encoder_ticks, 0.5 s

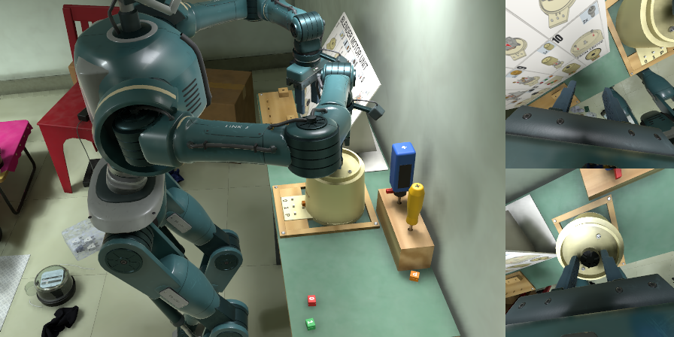R joints 96 27 -101 102 -86 81 -98, 435 -70 954, 0 0 -100, -13 -99 0, 41. L joints 80 38 -77 114 85 -99 28, 404 126 979, 0 0 -100, -72 -69 0, 50. Torso joints 405. Base. Camera 217 -1039 1734, 2 78 -63, 99 -8 -7
3140,2352,904,3205,1064,2969,929,41,2961,2484,1170,3342,3019,920,2366,50,405,0,0,2048

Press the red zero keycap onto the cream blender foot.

3178,2404,923,3264,1080,3000,936,34,2961,2484,1170,3341,3019,920,2366,50,405,0,0,2048
